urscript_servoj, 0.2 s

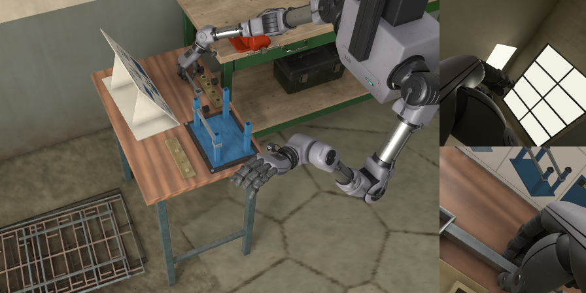R joints 11 49 46 80 -44 -51, 408 -683 16, 0 0 -100, 100 3 0, 14, tips 15 32 125, 22 61 126, 5 61 126, -11 40 66, -27 38 60. L joints 20 9 124 158 47 -167, 627 257 480, 83 35 -43, -44 -4 -90, 96, tips 15 12 123, 26 -105 124, 5 -106 125, -16 -106 122, -40 -102 103. Torso joints 547. Base. Camera 1026 931 1569, -28 -58 -76, -90 43 1
servoj([0.1925, 0.8528, 0.8057, 1.4044, -0.7683, -0.8918]) # right
rq_move(218) # right
set_thumb([0.015, 0.032, 0.125]) # right
set_index([0.022, 0.061, 0.126]) # right
set_middle([0.005, 0.061, 0.126]) # right
set_ring([-0.011, 0.040, 0.066]) # right
set_little([-0.027, 0.038, 0.060]) # right
servoj([0.3543, 0.1545, 2.1679, 2.7566, 0.8263, -2.9069]) # left
rq_move(0) # left
set_thumb([0.015, 0.012, 0.123]) # left
set_index([0.026, -0.105, 0.124]) # left
set_middle([0.005, -0.106, 0.125]) # left
set_ring([-0.016, -0.106, 0.122]) # left
set_little([-0.040, -0.102, 0.103]) # left
set_torso([0.547])
set_base([0.000, 0.000, 0.0000])

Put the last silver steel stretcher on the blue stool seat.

servoj([0.1917, 0.8509, 0.8069, 1.3994, -0.7670, -0.8878]) # right
rq_move(255) # right
set_thumb([0.015, 0.037, 0.125]) # right
set_index([0.021, 0.054, 0.126]) # right
set_middle([0.005, 0.055, 0.126]) # right
set_little([-0.027, 0.037, 0.060]) # right
servoj([0.3539, 0.1557, 2.1683, 2.7575, 0.8268, -2.9063]) # left
set_base([0.000, 0.000, -0.0002])
